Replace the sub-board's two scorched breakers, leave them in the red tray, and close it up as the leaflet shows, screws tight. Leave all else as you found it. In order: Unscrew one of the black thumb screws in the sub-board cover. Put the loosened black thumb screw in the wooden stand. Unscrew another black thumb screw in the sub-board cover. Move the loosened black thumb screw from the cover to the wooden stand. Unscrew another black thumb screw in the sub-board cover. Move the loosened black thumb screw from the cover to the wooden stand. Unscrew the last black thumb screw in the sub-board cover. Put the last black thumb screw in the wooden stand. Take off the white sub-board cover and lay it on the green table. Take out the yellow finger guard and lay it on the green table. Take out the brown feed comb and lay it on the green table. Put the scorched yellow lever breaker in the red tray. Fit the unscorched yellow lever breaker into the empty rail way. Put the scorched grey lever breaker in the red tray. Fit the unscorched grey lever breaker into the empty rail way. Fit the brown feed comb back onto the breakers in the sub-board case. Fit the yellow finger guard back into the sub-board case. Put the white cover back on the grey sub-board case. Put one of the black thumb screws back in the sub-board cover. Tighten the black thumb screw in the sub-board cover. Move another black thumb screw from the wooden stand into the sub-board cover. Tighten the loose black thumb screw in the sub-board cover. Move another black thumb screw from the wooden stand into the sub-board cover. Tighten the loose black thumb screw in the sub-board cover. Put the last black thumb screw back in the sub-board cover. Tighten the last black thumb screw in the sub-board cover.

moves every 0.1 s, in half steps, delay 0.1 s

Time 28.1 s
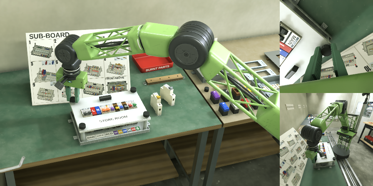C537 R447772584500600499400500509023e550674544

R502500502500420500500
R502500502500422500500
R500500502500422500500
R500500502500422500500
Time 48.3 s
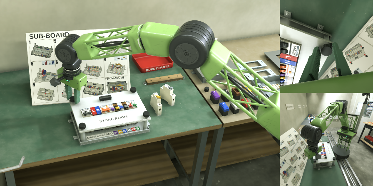C537 R447772584500600500427500568031e550674544

R500500500500578500500
R500500500500580500500
R500500500500580500500
R500500500500578500500
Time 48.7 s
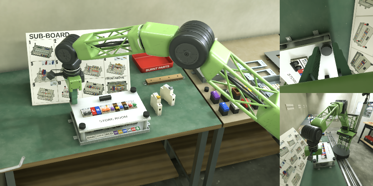C537 R447772584500600500479500598031e550674544

R500500500500578500500
R500500500500580500500
R500500502500580500500
R500500502500578500500
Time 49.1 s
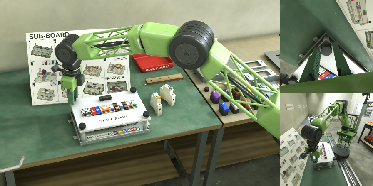C537 R447772584500600500539500592031e550674544

R500500500500578500500
R500500498500578500500
R500500500500580500500
R500500500500580500500
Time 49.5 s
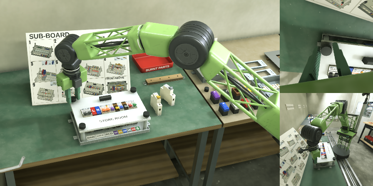C537 R447772584500600500580500560031e550674544

R500500500500578502500
R500500500500578502500
R500500500500580500500
R500500500500580500500
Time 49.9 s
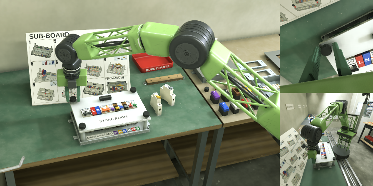C537 R447772584500600500600500495031e550674544

R500500500500578500500
R500500500500578500500
R500502500500578500500
R500500500500578500500
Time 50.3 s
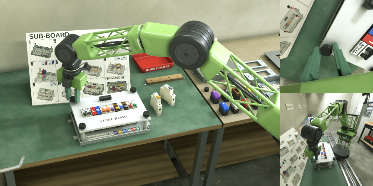C537 R447772584500600500579500439031e550674544

R500498500500580500500
R500500500500580500500
R500500500500578500500
R500500500500578500500
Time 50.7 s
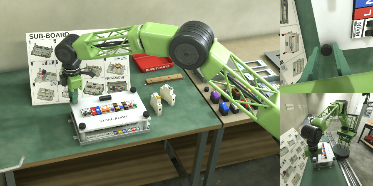C537 R447772584500600500537500407031e550674544

R500500500500580500500
R500500500500574500500
R500500500500544500500
R500500500500514500500
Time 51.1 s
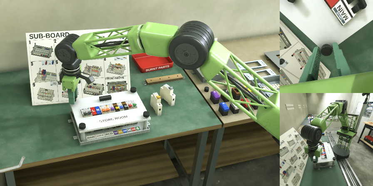C537 R447772584500600500483500402031e550674544

hold
hold
R500502500500466500479
R500500500500432500500
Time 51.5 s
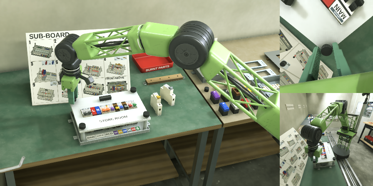C537 R447772584500600500490500400027e550674544

R500500500500420500500
R500500500500420500500
R500500500500420500500
R500498500500420500500
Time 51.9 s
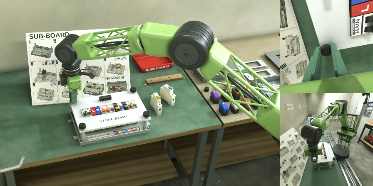C537 R447772584500600500550500413022e550674544

R500498500500420500500
R500498500500420500500
R500498500500420500500
R500498500500420500500
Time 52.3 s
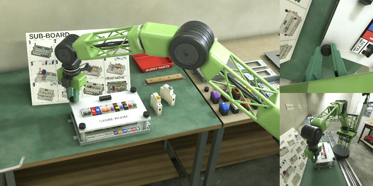C537 R447772584500600500591500458022e550674544

R502498500500420500500
R502496500500420500500
R502496500500420500500
R500496500500420500500
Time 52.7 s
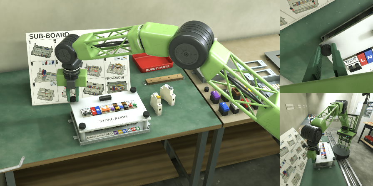C537 R447772584500600500598500518022e550674544

R502496500500420500500
R502494500500420500500
R502494500500420500500
R502494500500438500500
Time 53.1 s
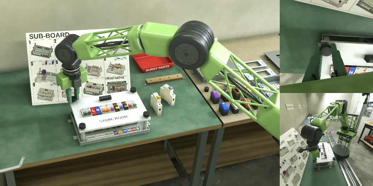C537 R447772584500600500570500572022e550674544

R502494500500472500500
hold
hold
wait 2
R500482500500502500500
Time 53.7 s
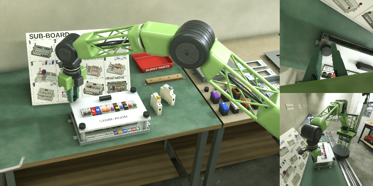C537 R448771584500600500560500580022e551674544

R502460502500508500500
R514432509500524500500
R532420522500536500500
R555432539500540500500
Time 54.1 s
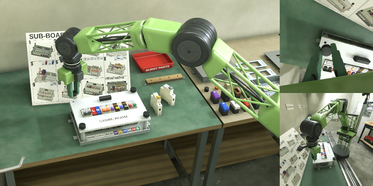C537 R449763585500600500567500574022e553670544

R573458551500540498500
R583478560500538498500
R586488562500534500500
R586494564500534500500
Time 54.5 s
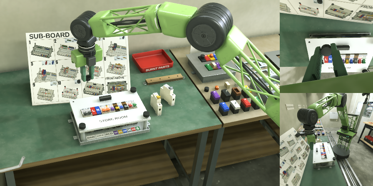C537 R466752597500600500588500548022e568655550

R586496562500534500500
R589494561500534500500
R588494563500534500500
R586496562500534498500
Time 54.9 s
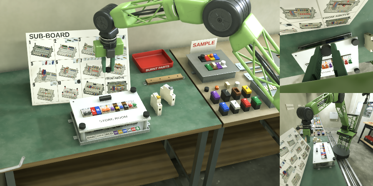C537 R483751610499600500596501526022e577648555

R586494562500532498500
R586494562500532500500
R586494564500534500500
R586496562500534500500
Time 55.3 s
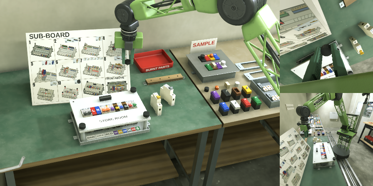C537 R505750626499600500600501497022e592640563

R586498562500534500500
R588498563500536498500
R586508562500538498500
R578532556500540500500
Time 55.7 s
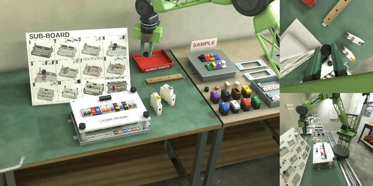C537 R524749640500600500595500470022e603637570

R569554550500544500500
R549578536500544500500
R530594521500542500500
R512602509500538498500
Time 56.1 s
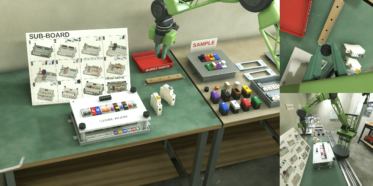C537 R537763649500600500580500441022e605641579

R503600503500532500500
R500580500500522500500
R500554500500512500500
R500526500502506500500
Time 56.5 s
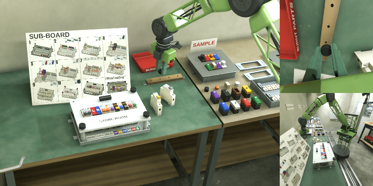C537 R538783650500600500566500425022e600649584

hold
hold
hold
hold
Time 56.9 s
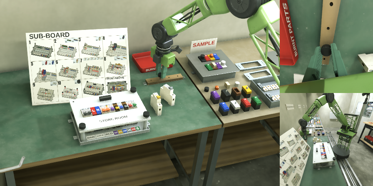C537 R538785650500600500565500424022e600649584

R500504500
R498508502
R498510502
R500508500
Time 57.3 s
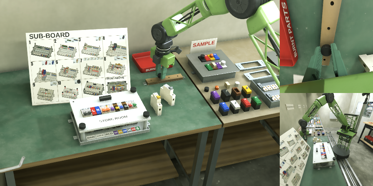C537 R538786650500600500565500424022e599650585

R502508500
R500508500
R500506500
hold
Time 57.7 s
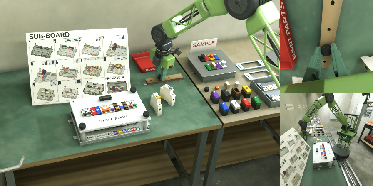C537 R538788650500600500565500424022e599650585

R500500500
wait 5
R500500500500500500510
hold
hold
hold
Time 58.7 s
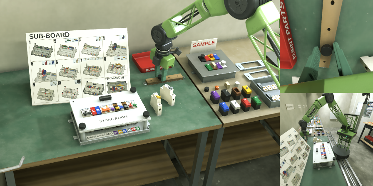C537 R538788650500600500565500424032e599650585

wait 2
R500474500
R498448498500504500500
R494422490500510500500
R486414482498514500500
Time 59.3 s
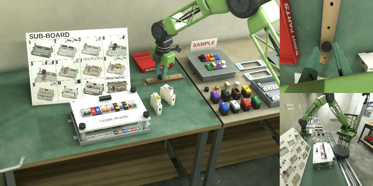C537 R538780650500600500563500422032e601646582

R473416465500516500500
R460432448500516500500
R450454431500516500500
R445472424500516500500
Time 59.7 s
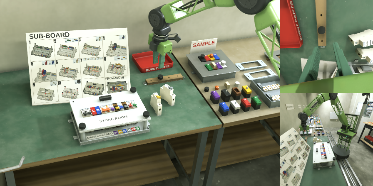C537 R531763641500600500553500415032e601638571

R440484421500514500500
R438490420498514500500
R440494419498514500500
R440494419500514500500
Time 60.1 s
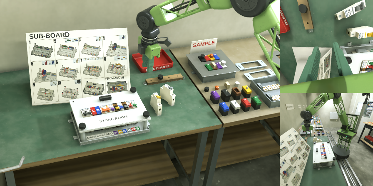C537 R518760623500600500543500410032e595637561

R440492419500514500500
R440492419500512502500
R440492419500512502500
R438492419500514500500
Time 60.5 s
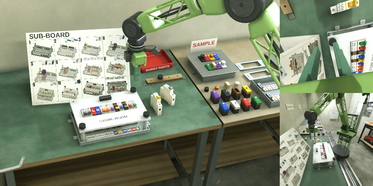C537 R505758605500600500534500406032e589636551

R438494420500514500500
R440494421500514500500
R440492421498514500500
R438494419498512502500
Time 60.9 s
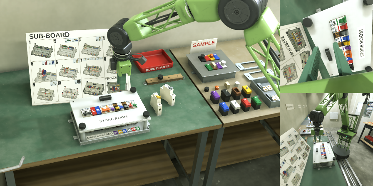C537 R491756587500600500523500403032e581638541

R440494419500512502500
R440490419500514500500
R440492421500514500500
R440494421500514502500
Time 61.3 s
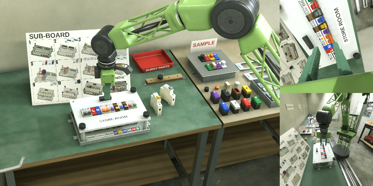C537 R478755569500600500513500401032e574641531

R440496419500514502500
R442502421500514500500
R448528431500516500500
R459554446500516500500
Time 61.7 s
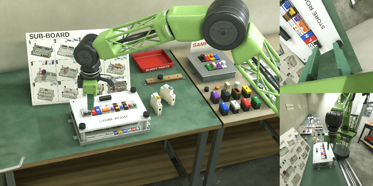C537 R466754553500600500503500400032e568644524

R476562470500512500500
R492550490500506502500
R500528500
hold
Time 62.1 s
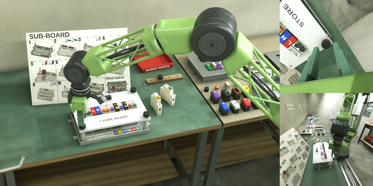C537 R461767545500600500494500400032e561651521

R502500500
hold
hold
hold
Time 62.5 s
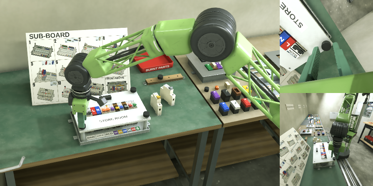C537 R461767545500600500494500400032e561651521

R500512500500502500500
R498524500
R498528502
R500522500
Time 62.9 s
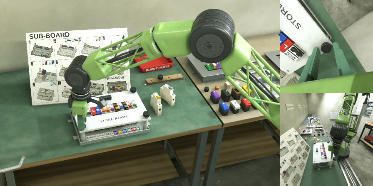C537 R460771546500600500493500400032e560653522

R500514500
hold
R500500500
R500498500500500500478
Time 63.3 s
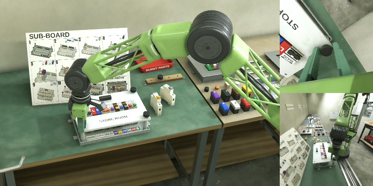C537 R460773545500600500493500400032e559653522

R500500500
hold
hold
hold
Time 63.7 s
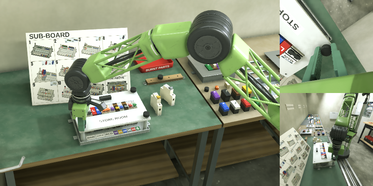C537 R460773546500600500493500400023e559653522

hold
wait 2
R500500500500466500500
R500500500500432500500
R500500500500422498500
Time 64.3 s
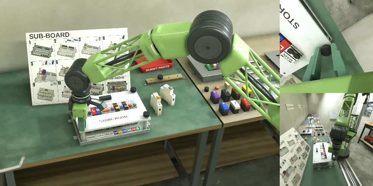C537 R460773546500600500511500401023e559653522

R500500500500420498500
R500500500500420500500
R500500500500422500500
R500500500500422500500
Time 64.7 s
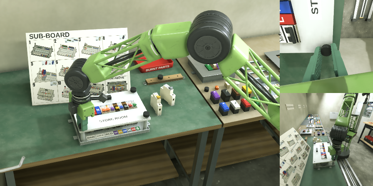C537 R460773546500600500566500425023e559653522

R500500500500420500500
R500500500500420498500
R500500500500422498500
R500500500500422500500
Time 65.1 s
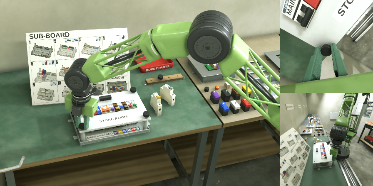C537 R460773546500600500597500476023e559654522

R500500500500420500500
R500500500500420498500
R500500500500422498500
R500500500500422500500
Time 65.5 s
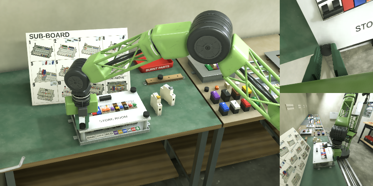C537 R460773546500600500596500529023e559654522

R500500500500420500500
R500500500500420498500
R500500500500422500500
R500500500500422500500
